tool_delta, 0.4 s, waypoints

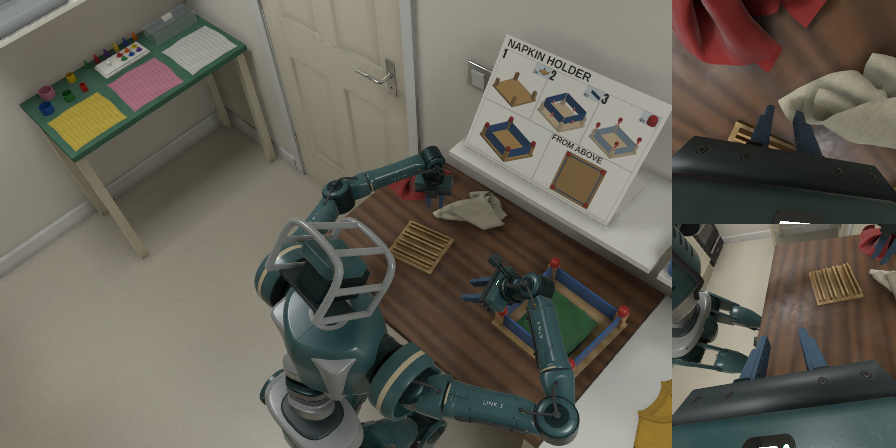R 153 1398 842, -64 64 42, 54 0 84, 41. L 100 1557 1272, 2 100 0, 95 -2 -30, 28. Base. Camera 2369, -11 78 61, 99 14 0

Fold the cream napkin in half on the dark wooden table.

R500500500500500500500 L500499523499500500503
